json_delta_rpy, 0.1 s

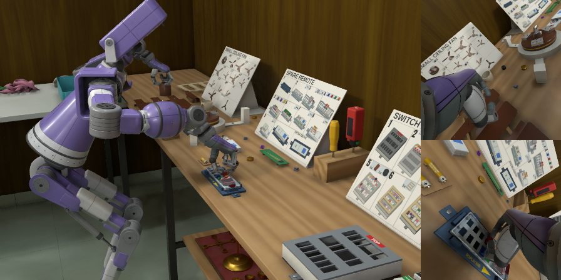R 496 -430 22, 2 -39 -92, 95 29 -10, 1, tips 18 35 106, 18 57 108, 7 45 62, -10 43 56. L 291 438 128, 0 0 -100, -100 9 0, 7, tips 17 -31 106, 18 -63 108, 6 -43 74, -10 -41 66. Base. Camera 328 -1963 696, 7 94 -34, 100 -9 -3

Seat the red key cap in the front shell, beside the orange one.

{"right": {"position": {"x": -0.8, "y": -0.7, "z": -0.1}, "grip": 0.00}}
